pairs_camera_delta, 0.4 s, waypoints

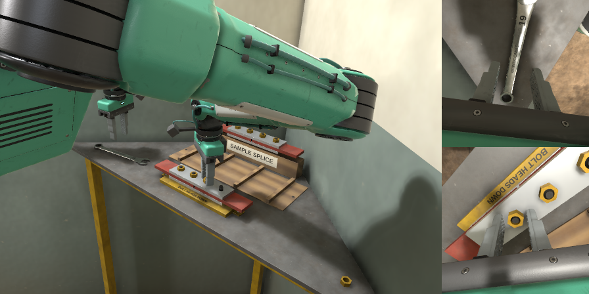R -37 83 926, -4 90 44, -33 -43 84, 29. L -330 -45 1106, -5 89 45, -46 38 -80, 40. Base. Camera 1403, 4 -89 -45

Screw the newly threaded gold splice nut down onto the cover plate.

R: position x=+0 y=+0 z=-1 rotation rx=+2.1 ry=-37.6 rz=-18.6 grip=-14 | L: position x=+0 y=+0 z=+0 rotation rx=+0.1 ry=+0.3 rz=+0.2 | base forward=+0 left=+0 turn_left=+0.0
